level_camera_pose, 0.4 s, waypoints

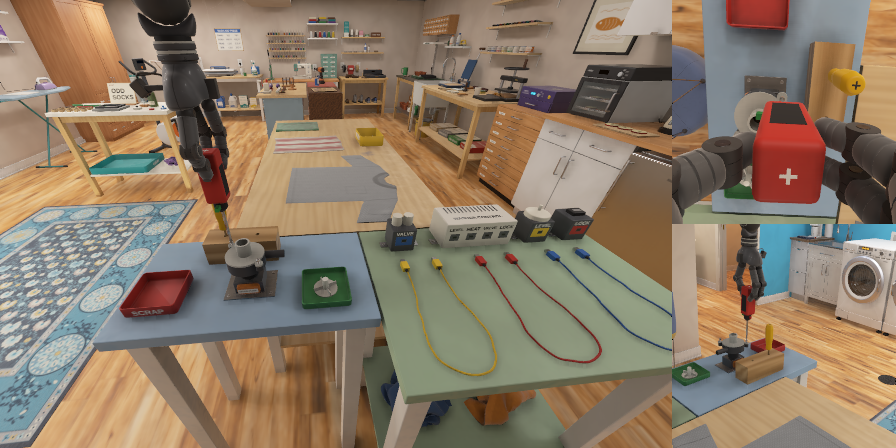R -253 198 510, 1 100 1, -10 -1 100, 35, tips 0 -28 175, 15 30 178, -15 30 178. Base. Camera 501, 0 55 83, 100 0 0
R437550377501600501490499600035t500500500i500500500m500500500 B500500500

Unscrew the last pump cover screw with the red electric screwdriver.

R437552377501600500490500600020t500532486i500473491m500473490
